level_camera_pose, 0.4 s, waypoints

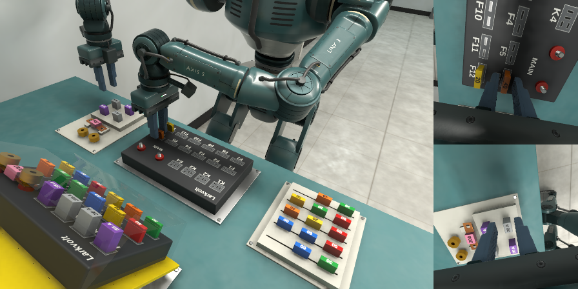R -299 377 746, 0 100 0, 54 0 84, 28. L -120 404 563, 0 100 0, -54 0 -84, 22. Base. Camera 1265, 4 61 79, 100 -7 0
R425594436500600500554500584028 L470601391500600500446500416022 B500500500

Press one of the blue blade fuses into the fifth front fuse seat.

R425594437 L480594382
